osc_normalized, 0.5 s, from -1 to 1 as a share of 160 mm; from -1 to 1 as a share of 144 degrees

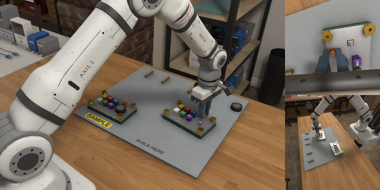R 640 -135 901, 1 0 -100, -99 15 -1, 15. Base. Camera -94 -450 1508, 64 52 -57, 63 -78 0

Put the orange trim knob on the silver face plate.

[0.000, 0.002, -0.049, 0.000, 0.000, 0.000, 0.88, 0.000, 0.000, 0.000]
